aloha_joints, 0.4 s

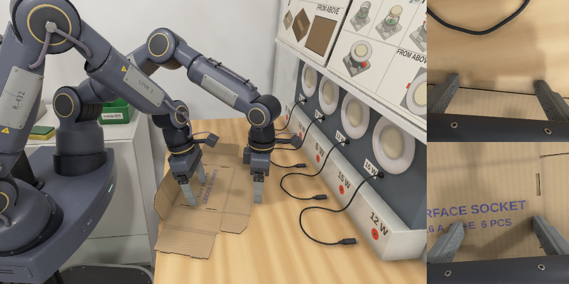R joints -46 46 -14 104 -30 35 68, 444 18 17, 26 -4 -96, -15 -99 0, 90. L joints -13 63 8 57 -28 68 23, 611 47 12, 1 -1 -100, -11 -99 1, 100. Torso joints 480. Base. Camera 538 -608 517, -7 87 -49, 100 7 -1
[-0.226, 1.096, 0.137, 1.003, -0.493, 1.185, 0.405, 0.91, -0.805, 0.804, -0.245, 1.818, -0.530, 0.608, 1.183, 0.82, 0.480, 0.000, 0.000, 0.000]

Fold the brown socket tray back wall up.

[-0.259, 1.097, 0.115, 1.003, -0.516, 1.213, 0.422, 0.91, -0.800, 0.825, -0.250, 1.823, -0.534, 0.579, 1.191, 0.82, 0.479, 0.000, 0.000, 0.000]
